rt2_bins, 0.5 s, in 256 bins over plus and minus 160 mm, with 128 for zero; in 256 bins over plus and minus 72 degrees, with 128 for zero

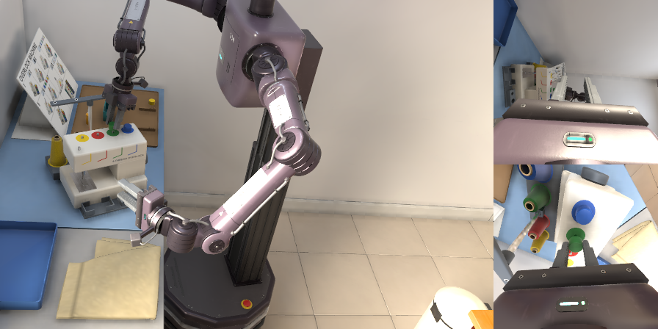R 463 -77 253, 21 15 -97, -58 82 0, 27. L 486 395 379, 56 -83 0, 0 -1 100, 32. Base. Camera 627 1388 1282, -33 -72 -61, -94 28 18

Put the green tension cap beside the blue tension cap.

0 128 129 124 128 128 128 255 128 128 128 128 128 128 180 128 128 128
